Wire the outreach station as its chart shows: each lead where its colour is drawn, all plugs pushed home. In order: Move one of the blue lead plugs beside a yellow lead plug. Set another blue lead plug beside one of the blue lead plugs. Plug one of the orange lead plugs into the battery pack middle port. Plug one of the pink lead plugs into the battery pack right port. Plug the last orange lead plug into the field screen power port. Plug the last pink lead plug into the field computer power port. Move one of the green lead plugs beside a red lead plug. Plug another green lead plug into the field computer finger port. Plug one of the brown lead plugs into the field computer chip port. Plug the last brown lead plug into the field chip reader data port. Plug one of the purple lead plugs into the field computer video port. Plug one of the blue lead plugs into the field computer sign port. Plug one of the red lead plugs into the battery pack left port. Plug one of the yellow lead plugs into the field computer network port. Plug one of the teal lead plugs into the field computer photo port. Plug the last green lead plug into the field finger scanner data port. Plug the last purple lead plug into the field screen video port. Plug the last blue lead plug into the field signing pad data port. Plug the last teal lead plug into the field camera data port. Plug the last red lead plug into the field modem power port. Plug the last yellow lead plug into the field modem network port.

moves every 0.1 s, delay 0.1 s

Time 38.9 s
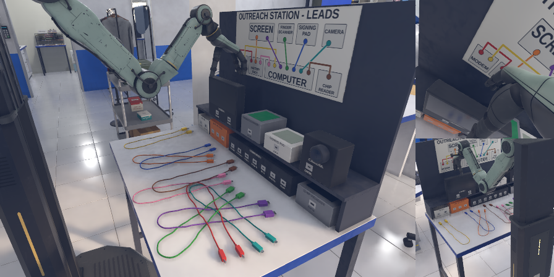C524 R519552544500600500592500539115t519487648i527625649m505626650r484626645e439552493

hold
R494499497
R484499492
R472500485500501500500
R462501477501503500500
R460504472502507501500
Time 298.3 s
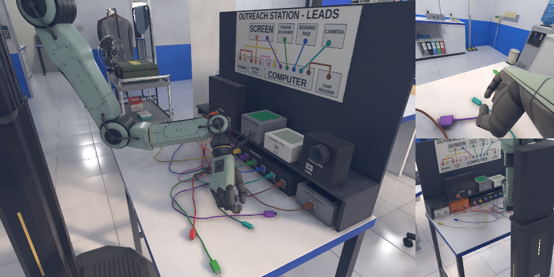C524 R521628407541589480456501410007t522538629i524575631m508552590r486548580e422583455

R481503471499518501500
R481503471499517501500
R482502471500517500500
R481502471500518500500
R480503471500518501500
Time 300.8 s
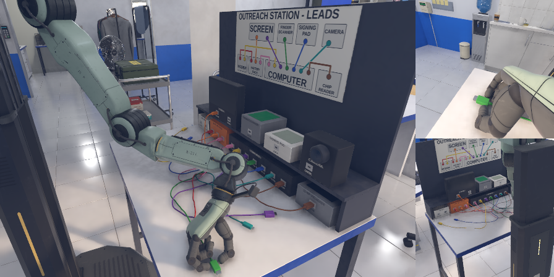C524 R501640366519589458409500458011t522535628i523578630m508552590r486548580e438573437

R500501500t500504501i500495500
hold
Rt500503500i501495500
Ri501495500
R499500500t500501499i501497499
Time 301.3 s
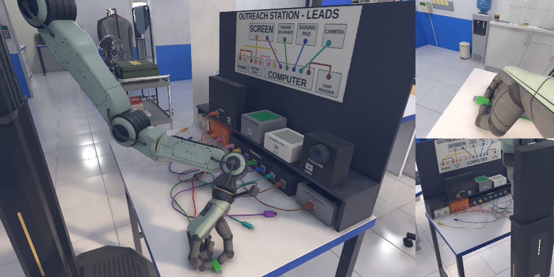C524 R501640366519589459409500458006t523538629i524573631m508552590r486548580e438573437

R497492503500499500500t501510495i502489494m500500497r500500497
R497482506500497500500t502518490i503483489m500499496r500500496
R501479513499493499500t502515492i503486491
R507480520498489499500t502517492i503483490m500500496r500500497
R516484528498486499500t502519490i503481488m500500496r500500497
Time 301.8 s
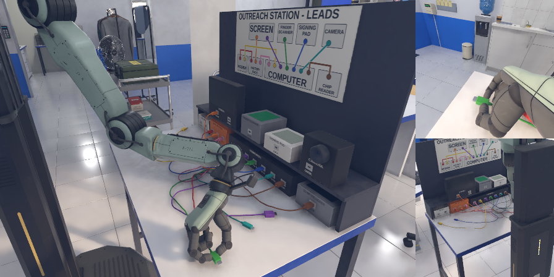C524 R501634369522589460412500453003t523539627i525571630m508552586r487548576e433577440

R524488534498484499500t502519490i501480487m500500496r500500497
R527490536498483499500t502522489i501478487m500500496r500501497
R524489537499482499500m500500496r500501497
R513487538499482498500t504522489i504477486m500500496r500501497
R501486538499482498500
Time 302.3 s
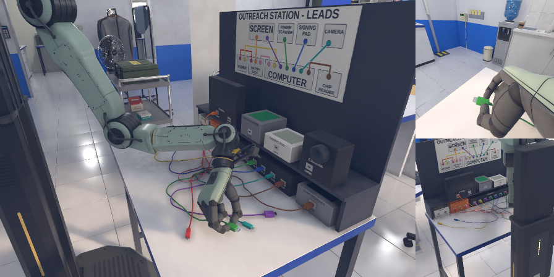C524 R513626388535587466430500428003t521540628i524571631m508552580r486549571e427581449

R492486538499482498500t505522488m500501498r500501498
R487486539499482498500
R484486539499482499500
R484485538500482499500m500501499r500501499
R485485538500482498500
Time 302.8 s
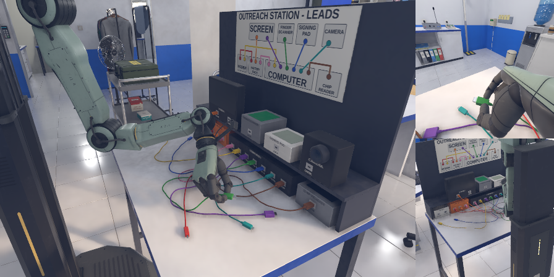C524 R510618410547585478459499409003t521539628i524571631m508553577r486550569e408588457

R485486538500482498500
R485486538500482498500
R485485538500482498500
R487486539501482499500
R492487540501482500500
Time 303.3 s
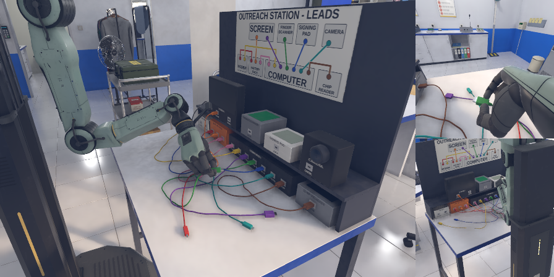C524 R502610433555584495492499400004t522539628i524571631m508554576r486551568e388590458

R503490542500484501500
R515493544500486502500
R524496545499487503500
R529497545499488504500
R530497544499488504500
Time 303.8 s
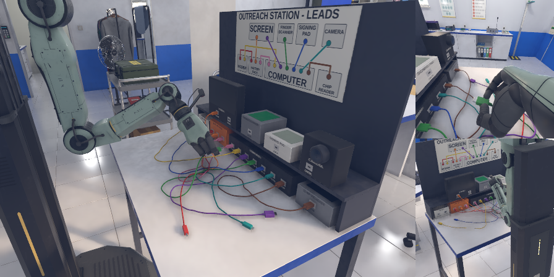C524 R504605454552585509519498402004t522539628i524571631m508554576r486551568e389590459

R530497543499489504500
R530497541498490503500
R530497537498491502500
R527498527500494502500
R521499516
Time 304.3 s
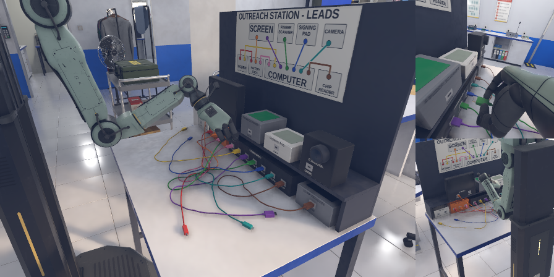C524 R522603480543589515540496409004t522539628i524571631m508554576r486551568e408587467

R511499506
R503499501
Rt505521490i504479486
Rt505517492i504482489m500501499r500501498
R501501500t504512495i502486492m500501498
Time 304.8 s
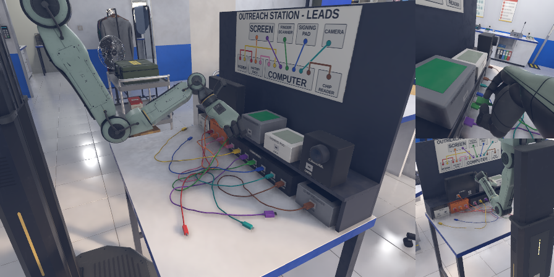C524 R528603485542589517542497409004t522539628i525571631m508554576r486551568e414585470

R505501502500501499500t503510496i502489493
R510500503500503498500m501500500
R510499504m500500501r500500501
R508500504
R506499503
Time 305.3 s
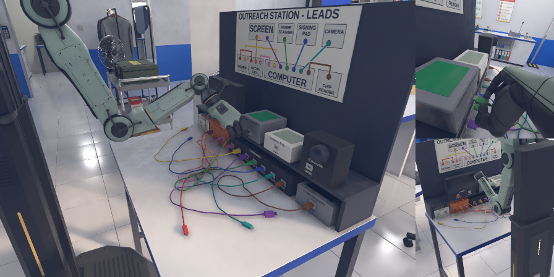C524 R532603486544588516540497408005t525539629i524570631m509555574r486552566e416584471

R504500502
R503499501t501512495i502489493
R504499502t501514494i503486492
Rt501517493i503484491
Rt503519491i504482489
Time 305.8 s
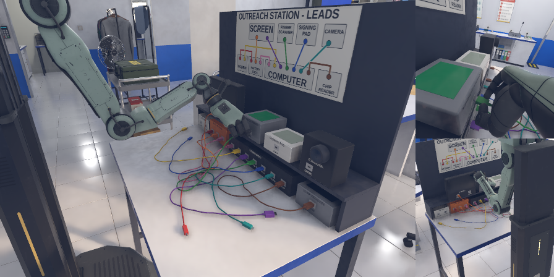C524 R533603487544588515539496408005t524539629i524571630m508555575r486552567e418584472

Rt503521490i504480488
Rt503523488i505478486
hold
hold
hold
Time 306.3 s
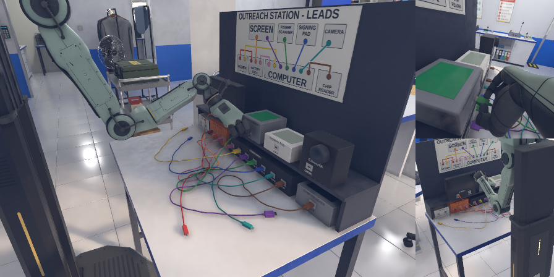C524 R533603487544588515539496408004t523539628i524571630m508555575r486552567e418584472

hold
hold
hold
hold
R501500501
R499500500500499500500
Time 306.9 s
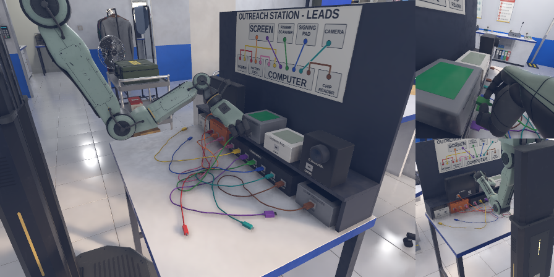C524 R533603487544588515539496408004t523540628i524570630m508555575r486552567e418584472

R497501500500496500500
R497500499500493500500t503520490i504480487
R497500499t503516492i504483490m500500499r500500499
Rt502512495i502487493
Rt501509496i502490494
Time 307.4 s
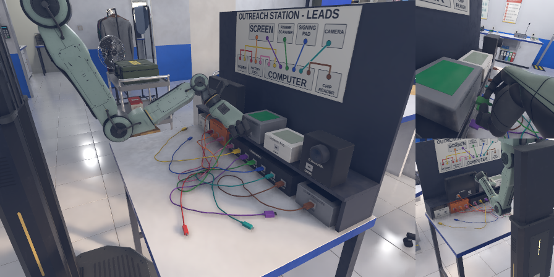C524 R532603487543588519545496411004t524540628i524570630m508555575r486552567e416585470

hold
Rm500500501r500500501
hold
hold
R501499499
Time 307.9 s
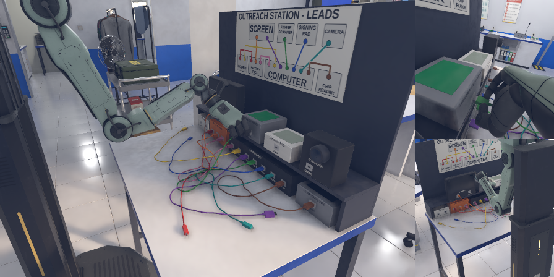C524 R532603487543588519545496411004t524539628i524570630m508555575r486552567e415585470

hold
hold
R501500500
R502500501
R503500501
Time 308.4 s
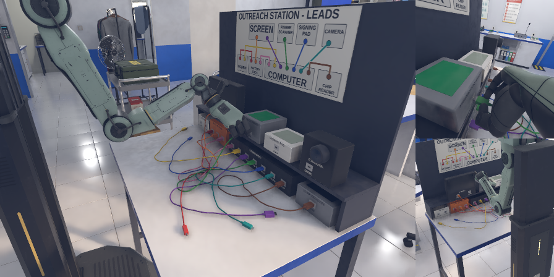C524 R533603486543588519545496411005t524539628i524570630m508555575r486552567e416585470

R503499501
R502499501
Rt501512495i502488494
R501500501t502514494i503486492
Rt502516493i503484491
Rt503519491i504482489
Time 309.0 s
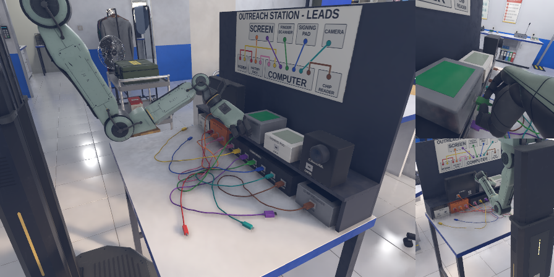C524 R534603487543588519545496411005t523539628i524571630m508555575r486552567e417584471

Rt503522489i505479487
R502500501t503523488i505478486
hold
R503500502
R503499503
R503499503
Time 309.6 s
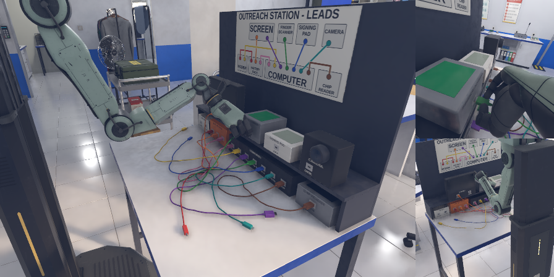C524 R534603487543588518545496411005t523539628i524571631m508555575r486552567e417584471

R504499504
R504499504
R504499504
R505500505
R505500505
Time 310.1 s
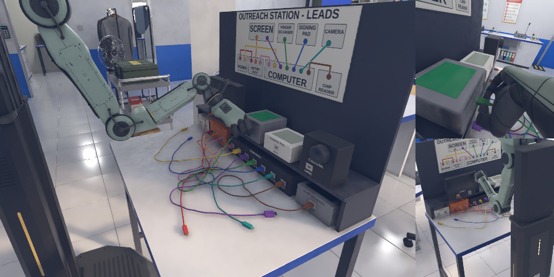C524 R534602487543588518545496411004t522539628i524571631m508555575r486552567e418584471

R505500505
R506500505
R506500505
R506501504
R506500505
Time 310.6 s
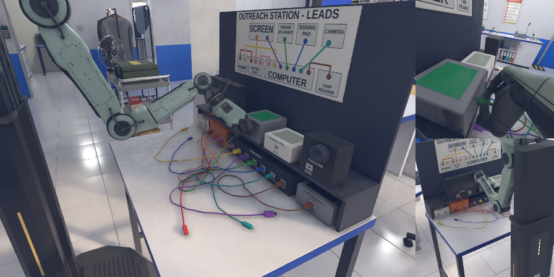C524 R535602488543588518545496411004t522540628i524571631m508555575r486552567e419584472

hold
R503499503
R500500501
R500500500
hold
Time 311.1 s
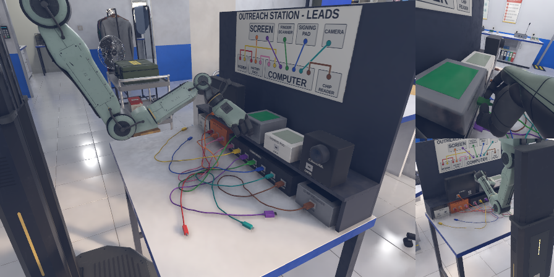C524 R535602488544588519545496411004t522540628i524571631m508555575r486552567e418584472

hold
Rt502511495i502488493
Rt500500499i500499500
R500501501t500499500i500501500
hold
Rt500499500i500501500
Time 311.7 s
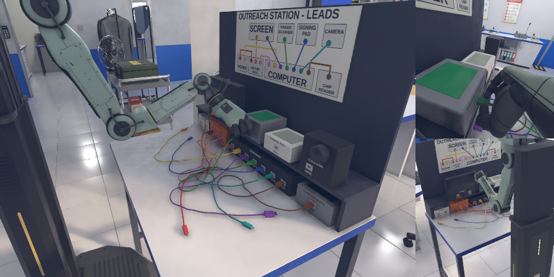C524 R535602488543588519545496411006t522538628i524572631m508555575r486552567e418584472

R501500501
Rt500496501i499503500
Rt500496500i499503499
Rt500498500
Rt500501500i500502500m500499505r500498505
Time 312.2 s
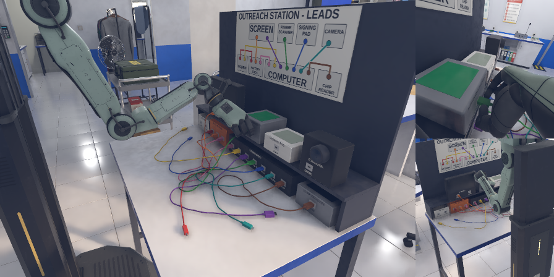C524 R536603488543588519545496411011t522535629i523575631m508555575r486552567e419584472

Rm500499507r500498506
R499500500i500501500m500500507r500499506
R497495499m500500507r500499506
R495487496m500499506r500499506
R493485489500501501500m500499505r500498505
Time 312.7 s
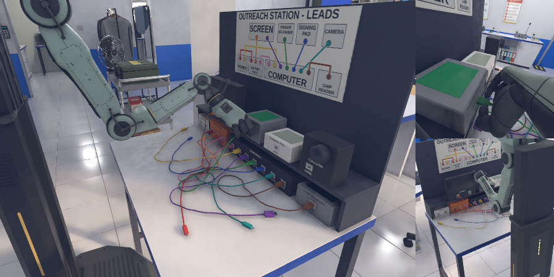C524 R535602488543588519545496411011t522536629i523577631m508554583r486550574e418584472

R493490479501504501500m500499504r500499503
R494498467501507502500
R495505456501508502500
R497510450501509501500
R499515449501509501500
